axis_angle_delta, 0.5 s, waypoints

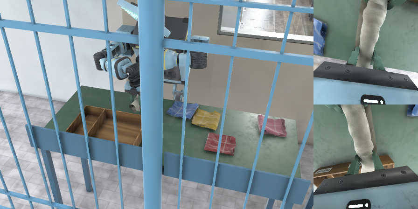R 559 -10 104, -3 0 -100, -1 100 0, 35. L 443 -10 103, 10 0 -100, 0 -100 0, 36. Base. Camera 2002 533 1170, -79 -23 -58, -28 96 0

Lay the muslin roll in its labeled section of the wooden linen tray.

right position: 4.8 -4.8 1.5; rotation: 0.00 0.03 -1.00 5.2; gripper: 2.5
left position: 5.1 -3.6 1.4; rotation: -0.07 -0.05 -1.00 5.8; gripper: 2.7
base: 0.0 0.0 0.0
